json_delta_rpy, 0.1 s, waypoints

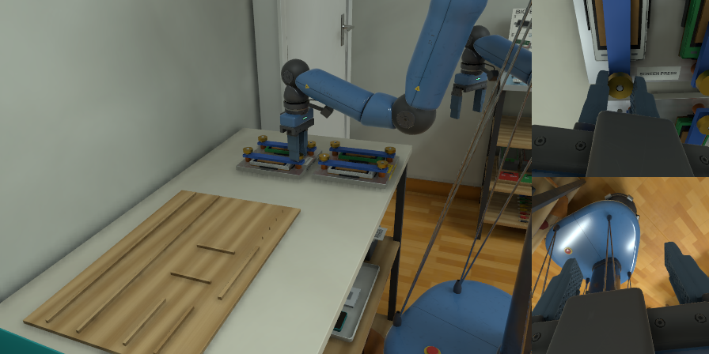R 243 -262 81, 0 0 -100, -26 -97 0, 94. L 474 280 61, 0 0 -100, 12 -99 0, 27. Base. Camera -324 1152 567, 66 -61 -44, -70 -71 -6

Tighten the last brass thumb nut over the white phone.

{"right": {"position": {"x": -0.2, "y": 0.0, "z": -0.5}}, "left": {"position": {"x": -0.1, "y": 0.2, "z": 0.0}, "rotation": {"roll": 0.0, "pitch": 0.0, "yaw": -41.5}, "grip": 0.20}, "base": {"forward": -0.3, "left": 0.5, "turn_left": 0.0}}
